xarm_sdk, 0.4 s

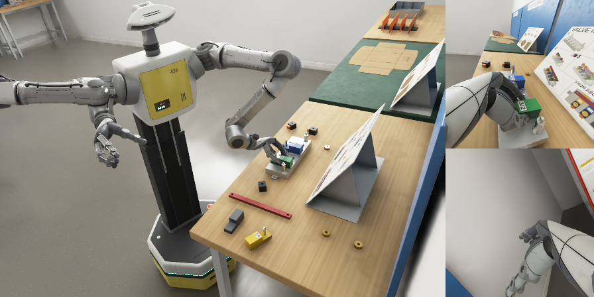R 529 -325 434, 85 42 -31, 48 -86 17, 104, tips 9 -10 133, 25 112 135, 7 113 135, -11 113 131. L 510 282 59, 63 25 -73, 35 -94 -2, 27, tips 15 -29 134, 26 -72 135, 7 -72 136, -11 -47 60. Base. Camera 1334 -508 935, -70 43 -57, 58 81 -11
right.set_servo_cartesian([528.9, -325.3, 433.8, 150.8, -69.5, 57.0])
right.set_gripper_position(850)
right.move_thumb(8.8, -10.0, 133.1)
right.move_index(24.9, 112.2, 134.9)
right.move_middle(6.5, 112.7, 135.3)
right.move_ring(-11.4, 113.1, 131.3)
left.set_servo_cartesian([509.6, 281.7, 58.6, -178.6, -43.0, 19.6])
left.set_gripper_position(218)
left.move_thumb(15.0, -29.0, 133.9)
left.move_index(26.4, -71.9, 135.4)
left.move_middle(7.3, -71.9, 135.6)
left.move_ring(-11.2, -47.1, 60.0)
base.move(0.0, 0.0, 0.0)

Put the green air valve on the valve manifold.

right.set_servo_cartesian([529.1, -325.1, 433.8, 150.6, -69.4, 57.1])
left.set_servo_cartesian([509.9, 282.0, 59.1, -178.6, -42.9, 19.5])
left.set_gripper_position(271)
left.move_thumb(14.7, -24.9, 134.0)
left.move_index(25.8, -75.7, 135.7)
left.move_middle(6.8, -75.6, 136.1)
